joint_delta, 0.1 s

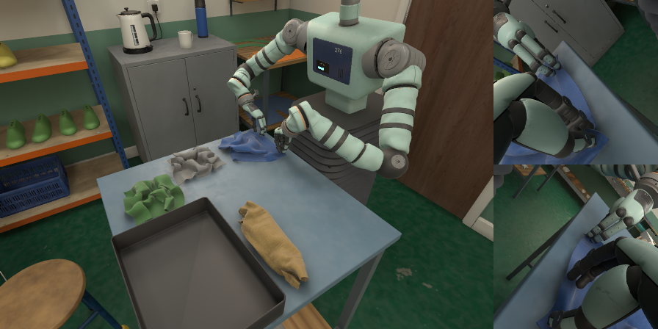R joints 33 47 -35 121 100 -75 -14, 372 -79 17, 0 18 -98, 0 98 18, 38, tips 12 14 105, 17 64 106, 3 65 105. L joints 35 36 -31 121 98 -100 1, 376 75 21, 0 0 -100, 0 100 0, 0, tips 13 -29 105, 18 -40 105, 6 -40 106. Torso joints 202. Base. Camera 912 711 576, -42 -68 -60, -85 53 -1

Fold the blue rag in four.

R510499489501490491517503t499497500i500500500m500500500 L501500500500500500500501t503477491i498514494m499509495 B500500500
